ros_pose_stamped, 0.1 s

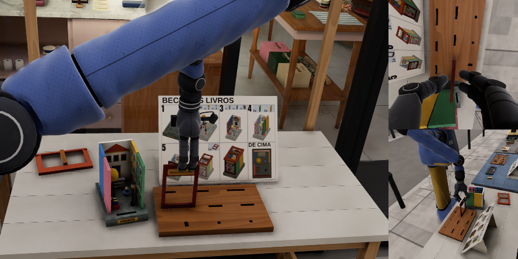R 513 -668 193, 1 -1 -100, -100 6 -1, 23, tips 0 -23 177, 15 22 178, -15 23 178. Base. Camera -678 -368 993, 84 -23 -49, -21 -97 8
pose: {position: {x: 0.5130, y: -0.6676, z: 0.1928}, orientation: {x: 0.687, y: -0.727, z: 0.004, w: 0.000}}
gripper: {position: 0.0232}
thumb: {thumb_x: 0.0000, thumb_y: -0.0233, thumb_z: 0.1767}
index: {index_x: 0.0152, index_y: 0.0221, index_z: 0.1781}
middle: {middle_x: -0.0152, middle_y: 0.0227, middle_z: 0.1778}
base: {forward: 0.0000, left: 0.0000, turn_left: 0.000}

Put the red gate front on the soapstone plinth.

pose: {position: {x: 0.5135, y: -0.6681, z: 0.1789}, orientation: {x: 0.687, y: -0.727, z: 0.005, w: 0.000}}
gripper: {position: 0.0149}
thumb: {thumb_x: 0.0000, thumb_y: -0.0183, thumb_z: 0.1767}
index: {index_x: 0.0152, index_y: 0.0171, index_z: 0.1781}
middle: {middle_x: -0.0152, middle_y: 0.0187, middle_z: 0.1778}
